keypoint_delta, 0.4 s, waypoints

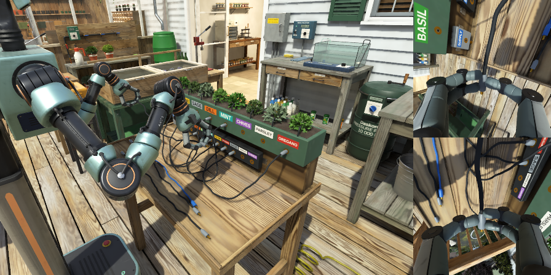R -24 425 751, 44 90 2, 66 -34 68, 6, tips 0 -13 130, 12 9 130, -12 10 132. L -392 426 1237, 50 83 26, -53 53 -66, 5, tips 0 13 130, 12 -8 132, -12 -11 132. Base. Camera 629, -1 47 89, 100 3 0

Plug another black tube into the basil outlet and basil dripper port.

R501500497503499504496503496t500518488i500486491m500483489 L501499497502497504496502497t500475481i500523483m500522485 B503507500
